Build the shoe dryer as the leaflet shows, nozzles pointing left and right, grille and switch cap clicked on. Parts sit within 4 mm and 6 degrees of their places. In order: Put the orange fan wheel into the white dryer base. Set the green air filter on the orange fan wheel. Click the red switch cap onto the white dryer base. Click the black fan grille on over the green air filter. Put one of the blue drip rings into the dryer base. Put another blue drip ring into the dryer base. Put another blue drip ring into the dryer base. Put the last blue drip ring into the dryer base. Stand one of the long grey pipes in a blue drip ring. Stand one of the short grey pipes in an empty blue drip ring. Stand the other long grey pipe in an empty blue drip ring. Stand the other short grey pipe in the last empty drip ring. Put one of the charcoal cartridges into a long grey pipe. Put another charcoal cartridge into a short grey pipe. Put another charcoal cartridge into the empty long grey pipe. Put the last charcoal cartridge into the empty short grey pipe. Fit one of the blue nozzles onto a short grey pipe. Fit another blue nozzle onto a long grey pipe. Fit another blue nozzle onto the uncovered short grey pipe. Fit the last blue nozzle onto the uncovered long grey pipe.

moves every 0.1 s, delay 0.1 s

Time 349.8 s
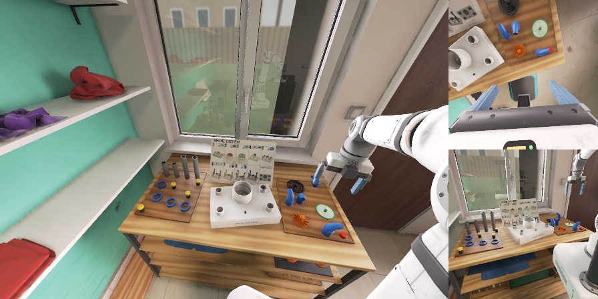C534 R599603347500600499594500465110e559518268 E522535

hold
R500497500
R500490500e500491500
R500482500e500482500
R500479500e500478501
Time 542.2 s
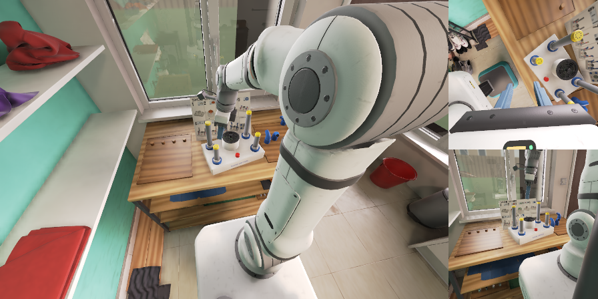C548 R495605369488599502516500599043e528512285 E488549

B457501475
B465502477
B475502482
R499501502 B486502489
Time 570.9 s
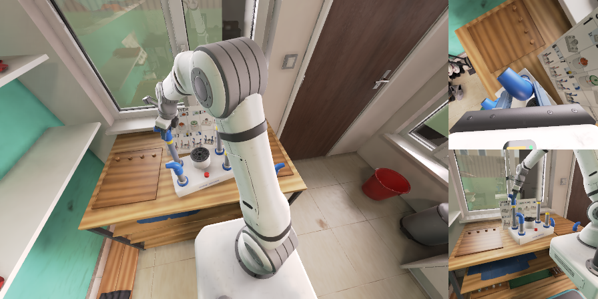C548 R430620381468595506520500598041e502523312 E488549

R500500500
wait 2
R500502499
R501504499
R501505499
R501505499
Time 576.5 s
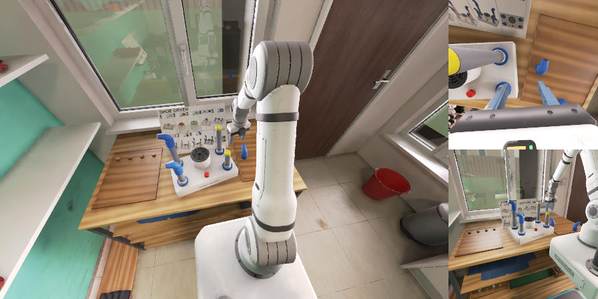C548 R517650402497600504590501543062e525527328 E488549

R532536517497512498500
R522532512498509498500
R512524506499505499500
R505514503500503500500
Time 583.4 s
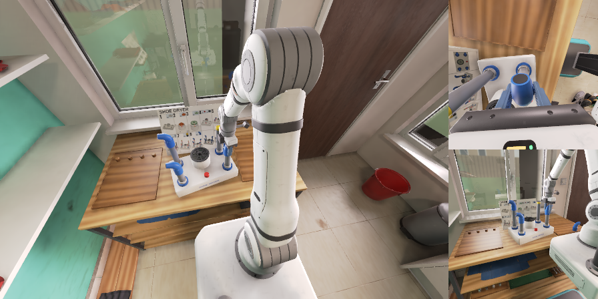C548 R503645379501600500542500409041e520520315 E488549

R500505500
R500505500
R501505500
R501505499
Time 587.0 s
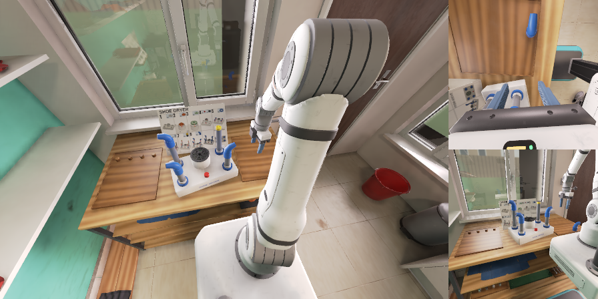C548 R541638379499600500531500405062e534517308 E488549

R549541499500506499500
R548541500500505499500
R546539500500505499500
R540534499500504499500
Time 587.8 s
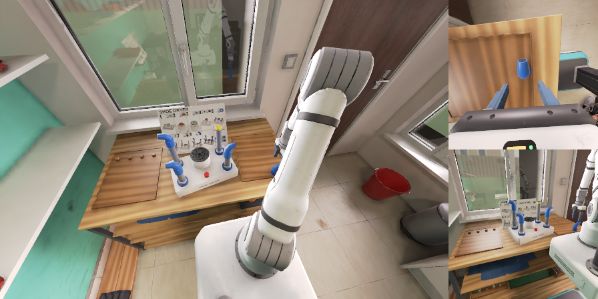C548 R573665379500600500520500402062e553530329 E488549

R503503500
hold
R500500500
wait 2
R500509499
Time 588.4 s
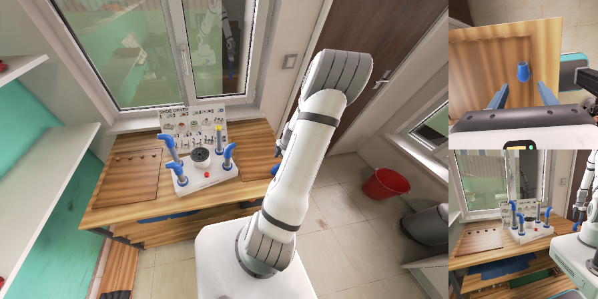C548 R574667380500600500520500402062e554531330 E488549

R500520498
R500532499
R500539500
R500539500
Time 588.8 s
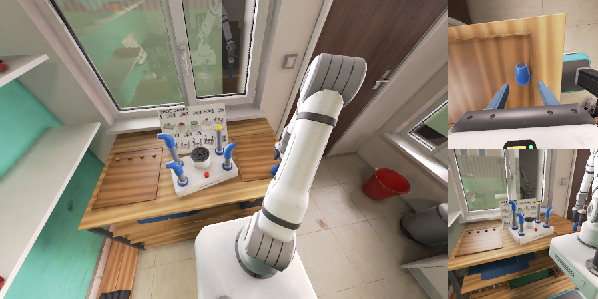C548 R574672379500600500520500402062e556535335 E488549

R500533500
R500522500
R500512500
R500504500
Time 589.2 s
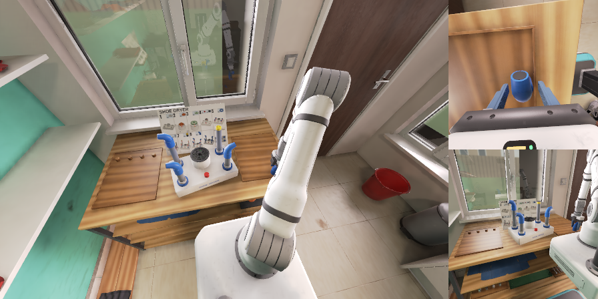C548 R574688379500600500520500402062e559544344 E488549

hold
hold
R500500500500500500467
hold
hold
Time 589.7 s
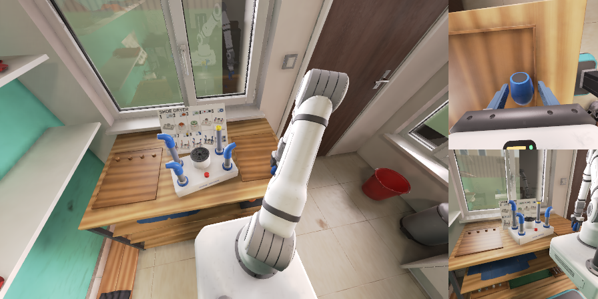C548 R574690379500600500520500402060e560545345 E488549

hold
hold
hold
hold
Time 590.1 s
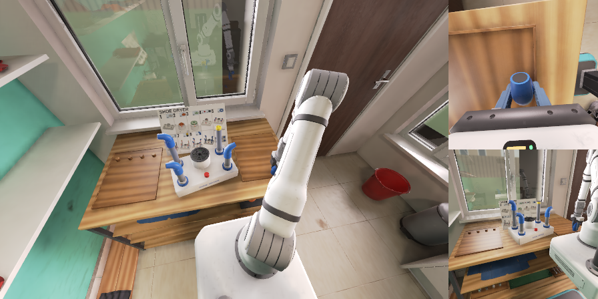C548 R574690379500600500520500402041e560545345 E488549

hold
R500492500
R498483500
R491473502
R483465506500499500500
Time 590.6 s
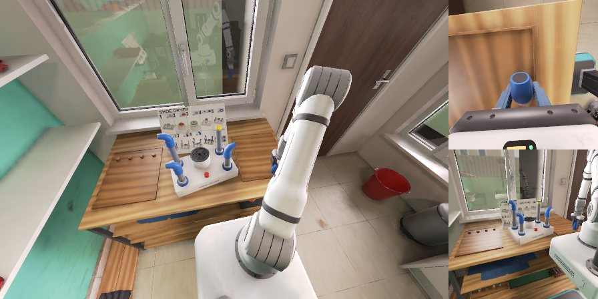C548 R573685379500600500520500402041e559542343 E488549

R472458510499498500500
R464453512499497500500
R460451514500497501500
R459450514500496501500
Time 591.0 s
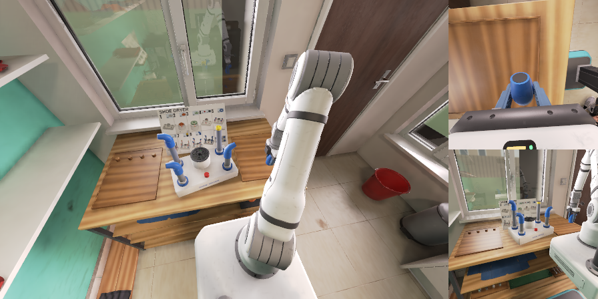C548 R561666383501600500523500403041e548532334 E488549

R458452515500496501500
R456453516500496501500
R454455516500496501500
R453457517500495500500
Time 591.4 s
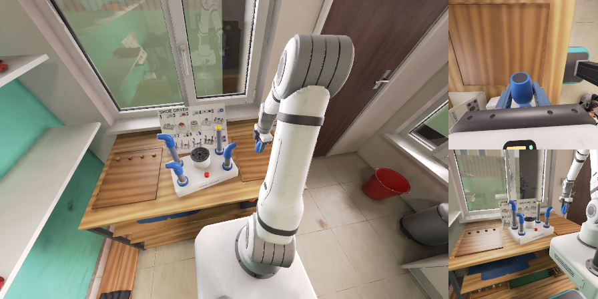C548 R542646390500600500528500404041e537523323 E488549

R451460517500495500500
R450462518500496501500
R448466519500496501500
R446470520499496501500
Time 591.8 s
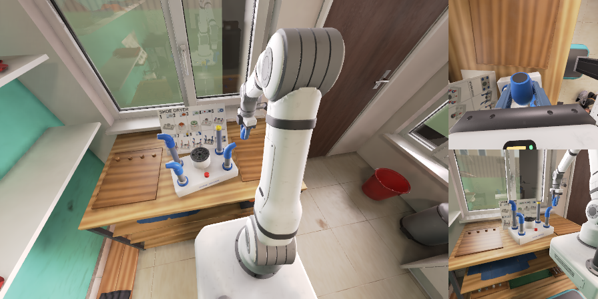C548 R521629396500600500534500406041e529520317 E488549

R444474520499496501500
R445477520500496501500
R453485516
R464492513501498500500
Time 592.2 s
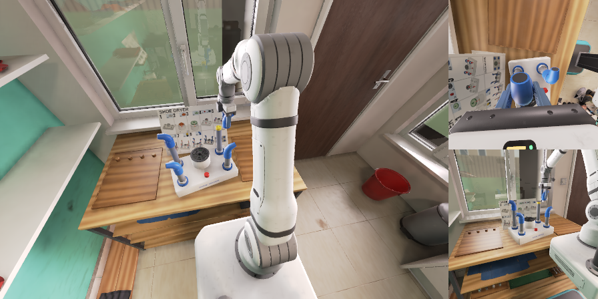C548 R498618404500600500540500408041e520522320 E488549

R479502508
R491508503
R498509501
R500506501
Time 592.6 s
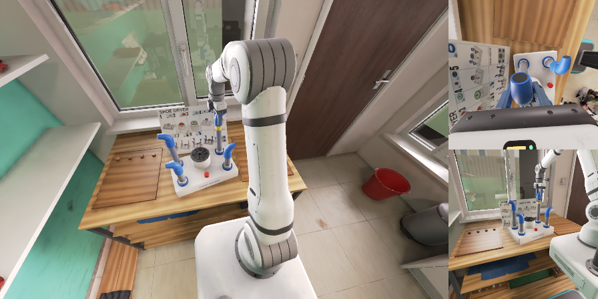C548 R490619406500600500541500409041e516525324 E488549

R500503500
R500502499
hold
R500500500
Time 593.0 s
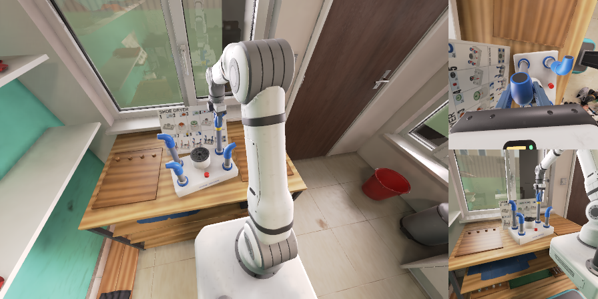C548 R489621407500600500541500409041e516525324 E488549

hold
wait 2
R501502500
R501504500
R501505500
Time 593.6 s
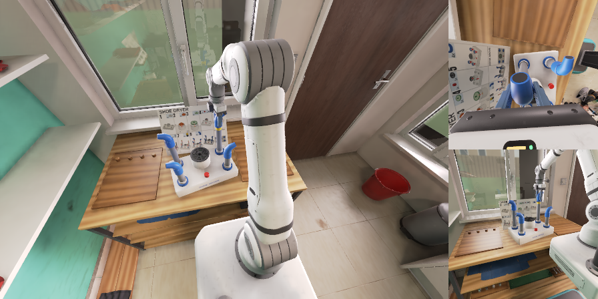C548 R490622407500600500541500409041e516526325 E488549

R500505500
R500506500
R500506500
R500505499
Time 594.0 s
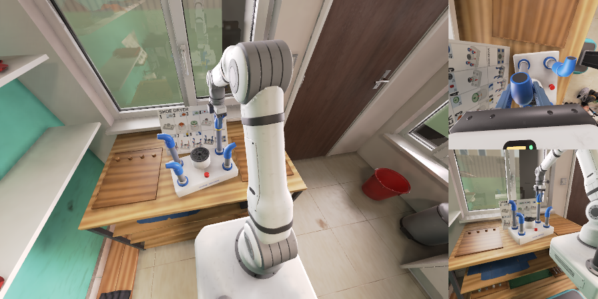C548 R490624407500600500541500409041e515526325 E488549

R500505499
R500505500
R500505500
R500505500
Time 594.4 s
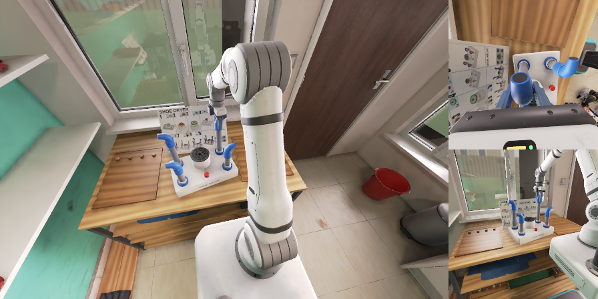C548 R490627407500600500541500409041e515527326 E488549

R500505500
R500505500
R500505500
R500505499
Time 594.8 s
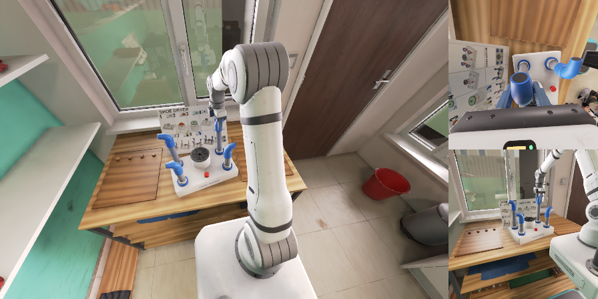C548 R490629407500600500541500409041e515527327 E488549

R500505500
R500505500
R500505500
R500504499
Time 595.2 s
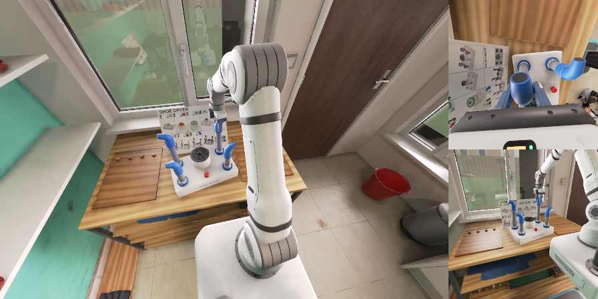C548 R490631407500600500541500409041e515528328 E488549

R500503500
R500502500
hold
hold
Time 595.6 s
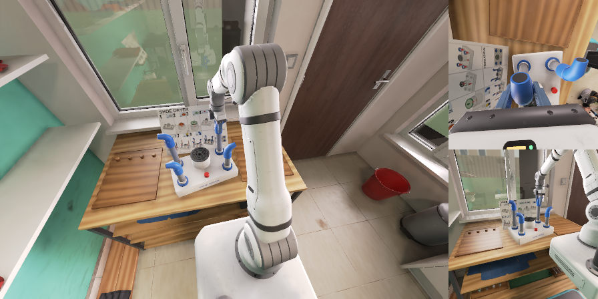C548 R490633407500600500541500409041e514528328 E488549

R500500500
hold
hold
R500500500500500500513
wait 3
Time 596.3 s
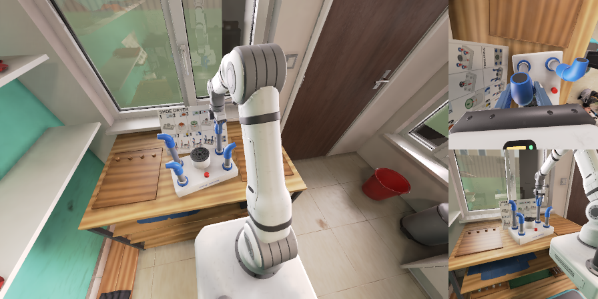C548 R490633407500600500541500409048e514528329 E488549

R501498500
R501493500
R500485500
R500475499
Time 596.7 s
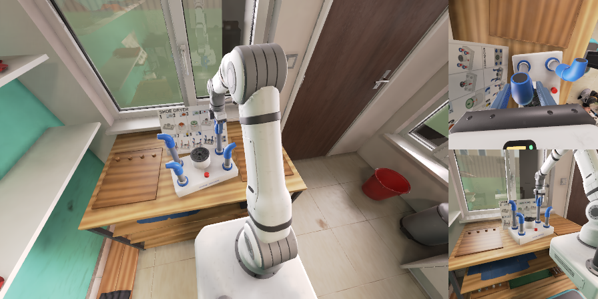C548 R490632407500600500541500409054e515528328 E488549

R500466499
R500460499
R501460497
R503461489
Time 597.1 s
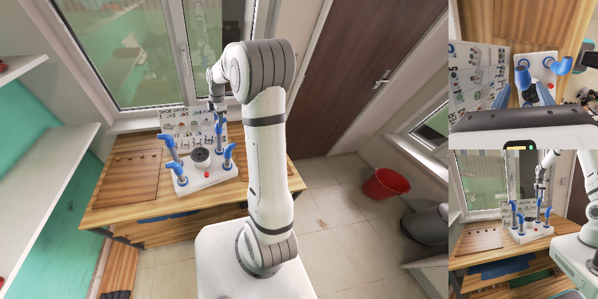C548 R490618407500600500541500409054e516525323 E488549

R507463478
R509464468
R510466464
R509472469499500500500
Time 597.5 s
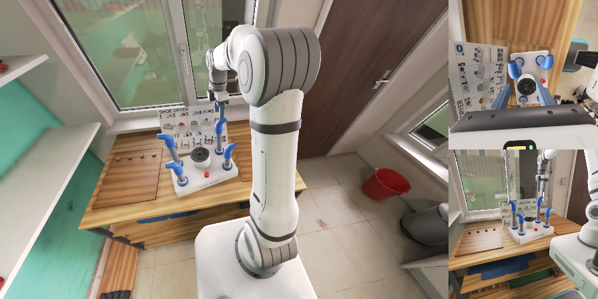C548 R492604400500600501541500409054e520519312 E488549

R507481477
R504490487
R502495493
hold
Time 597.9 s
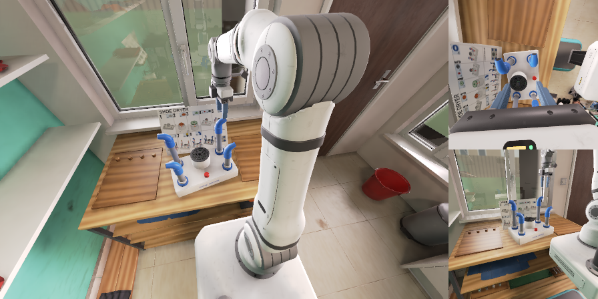C548 R496593388500600500541500409054e523515301 E488549

hold
hold
hold
R500499500
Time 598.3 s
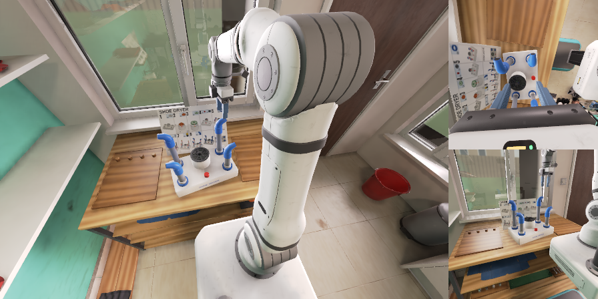C548 R496593388500600500541500409054e523515300 E488549

hold
hold
hold
hold
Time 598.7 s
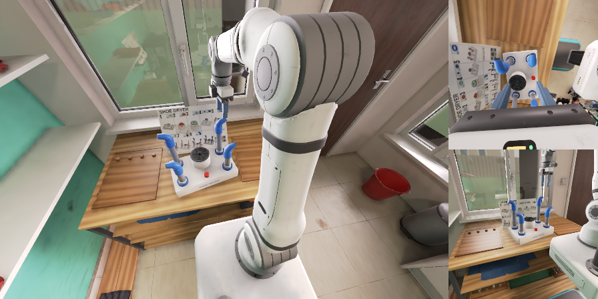C548 R496593388500600500541500409054e523515300 E488549

hold
hold
hold
hold
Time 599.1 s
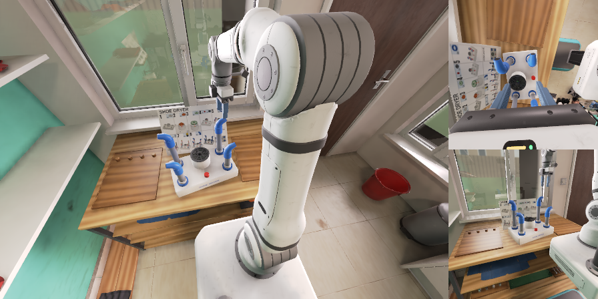C548 R496593388500600500541500409054e523515300 E488549

done
